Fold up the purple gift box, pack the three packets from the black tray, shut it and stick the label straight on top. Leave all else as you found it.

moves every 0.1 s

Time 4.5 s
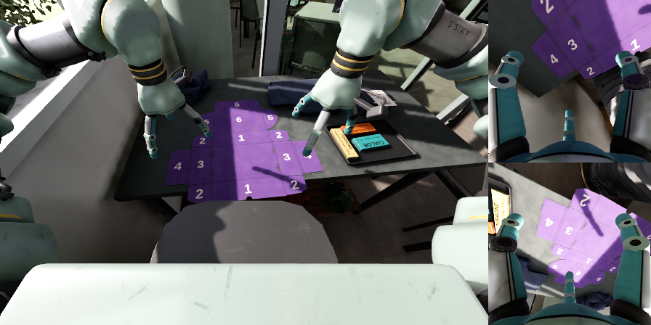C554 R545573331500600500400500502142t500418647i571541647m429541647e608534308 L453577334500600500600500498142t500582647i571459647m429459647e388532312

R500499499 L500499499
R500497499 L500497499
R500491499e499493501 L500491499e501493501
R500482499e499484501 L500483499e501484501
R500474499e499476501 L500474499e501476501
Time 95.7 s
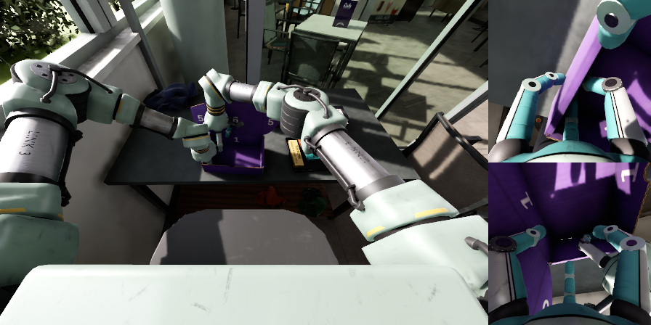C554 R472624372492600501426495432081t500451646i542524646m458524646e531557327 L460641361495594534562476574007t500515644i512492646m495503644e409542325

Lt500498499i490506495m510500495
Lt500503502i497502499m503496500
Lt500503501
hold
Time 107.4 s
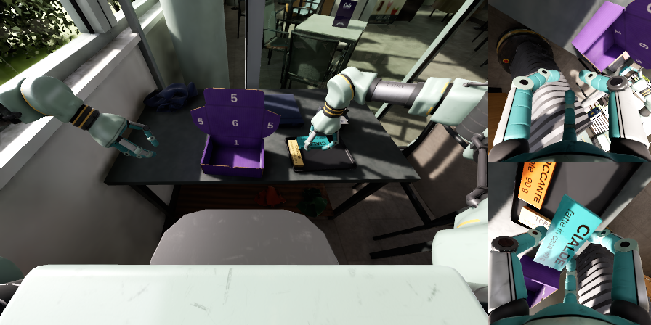C554 R565619360500600500504500400065t500453646i530521645m469521645e612544307 L423599338557582504529475592035t500525647i522487646m478487647e357542273

R413495482500507500500
R413497487500506500500i496491498
R413500494500506501500
R413502499500505501500m505491498
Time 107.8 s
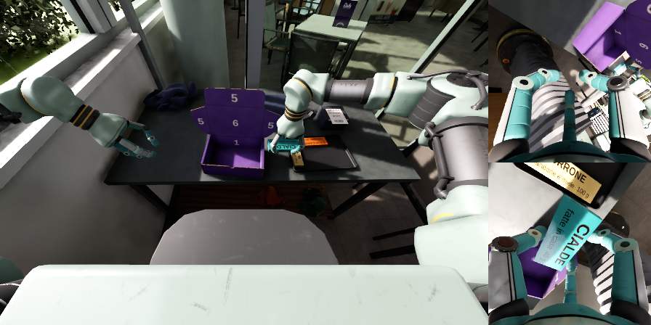C554 R534618357501600500496500400065t500453646i531521645m470521645e595544318 L423599339557582504529475592035t500525647i522487646m478487647e358542273

R413503504500505501500
R413504506500504500500
R416506508500504500500
R422510506
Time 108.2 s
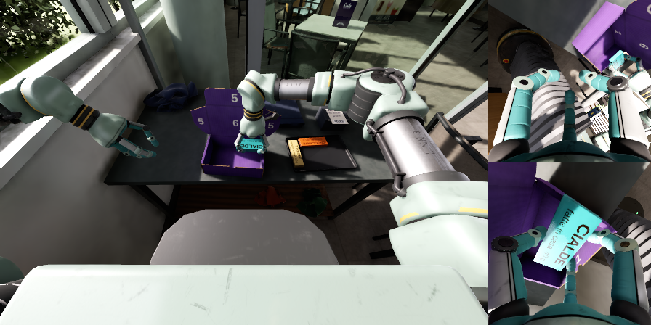C554 R503621360501600499491500400065t500453646i531521645m469521645e568548328 L423599338557582504529475592035t500525647i522487646m478487647e358542273

R439520504501503501500
R457531501
R479543499
R492548497
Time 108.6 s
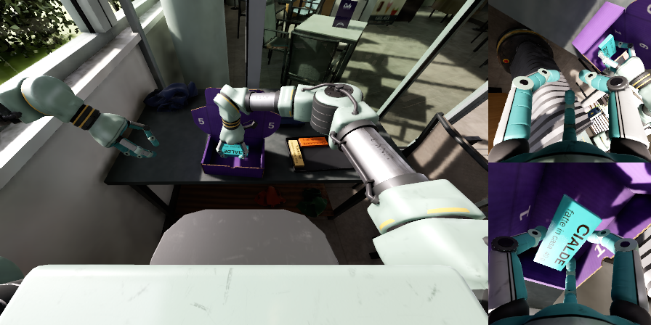C554 R488633361500600500489500401065t500453646i530521645m469521645e550556329 L424599338557582504529475592035t500525647i522487646m478487647e358542273

R500542497i497491498m504491498
R501531497t500510499i497494499m503494499
R501516498t500503500i499498500m501498500
Rt500499500i500501500m499500500
